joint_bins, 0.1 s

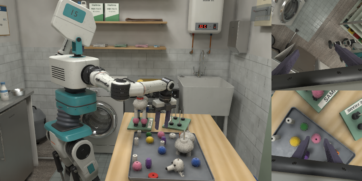R joints 94 108 -97 108 -83 84 -74, 285 -523 78, 5 15 -99, 96 -30 1, 51. L joints 154 -6 113 74 27 99 120, 350 476 437, 0 0 -100, 0 -100 0, 128. Torso joints 391. Base. Camera -689 -1346 621, 66 71 -25, 73 -68 1

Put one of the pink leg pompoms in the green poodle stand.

129 128 127 128 128 128 128 101 128 128 128 128 128 128 128 255 128 128 128 128
